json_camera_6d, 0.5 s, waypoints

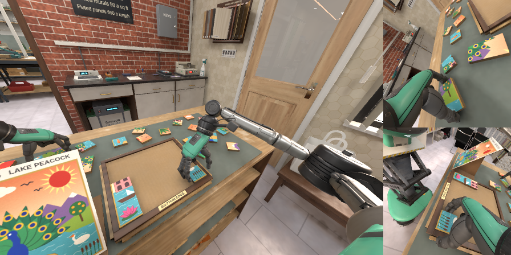R 25 154 448, 17 90 39, -86 33 -39, 70, tips 14 5 124, 24 90 125, 6 89 125, -10 40 65, -22 39 59. L -537 104 487, -22 79 57, -47 43 -77, 87, tips 15 4 125, 23 -97 127, 6 -98 126, -10 -40 66, -21 -39 60. Base. Camera 406, 7 -85 -52
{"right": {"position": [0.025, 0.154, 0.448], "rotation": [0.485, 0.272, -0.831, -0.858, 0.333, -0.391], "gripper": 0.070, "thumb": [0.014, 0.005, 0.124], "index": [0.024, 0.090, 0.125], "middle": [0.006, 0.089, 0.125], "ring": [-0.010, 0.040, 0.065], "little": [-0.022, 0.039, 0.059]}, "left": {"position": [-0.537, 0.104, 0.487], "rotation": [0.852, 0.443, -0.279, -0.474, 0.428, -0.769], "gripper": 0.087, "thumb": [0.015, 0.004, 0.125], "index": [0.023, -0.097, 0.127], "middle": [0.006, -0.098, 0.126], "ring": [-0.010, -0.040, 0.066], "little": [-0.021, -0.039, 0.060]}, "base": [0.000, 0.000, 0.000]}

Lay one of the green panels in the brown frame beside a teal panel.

{"right": {"position": [0.056, 0.122, 0.466], "rotation": [0.402, 0.326, -0.856, -0.908, 0.263, -0.326], "gripper": 0.073, "thumb": [0.015, 0.003, 0.124], "index": [0.024, 0.090, 0.125], "middle": [0.006, 0.091, 0.125], "ring": [-0.010, 0.040, 0.066], "little": [-0.021, 0.039, 0.059]}, "left": {"position": [-0.534, 0.093, 0.479], "rotation": [0.854, 0.435, -0.284, -0.474, 0.426, -0.771], "gripper": 0.069, "thumb": [0.015, -0.005, 0.125], "index": [0.023, -0.099, 0.127], "middle": [0.006, -0.090, 0.125], "ring": [-0.010, -0.040, 0.063], "little": [-0.020, -0.039, 0.057]}, "base": [0.000, 0.000, 0.000]}
